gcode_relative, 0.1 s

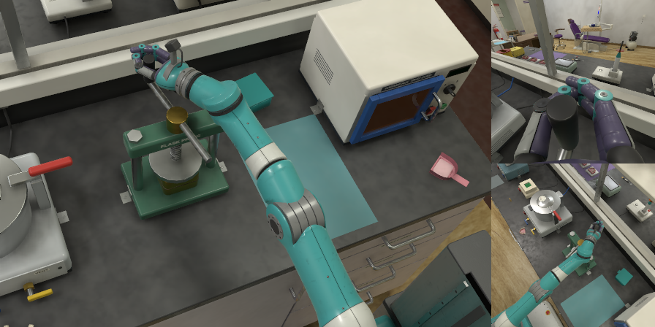R 236 -726 1193, 50 -86 -12, -86 -51 0, 0, tips 0 7 115, 10 -2 122, -10 -2 122. Camera 476 98 2157, -30 -44 -84, -91 40 12

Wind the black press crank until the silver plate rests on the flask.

G91 G1 X-10.6 Y1.1 Z0.6 A0.1 B-0.1 C-0.6 S0.0
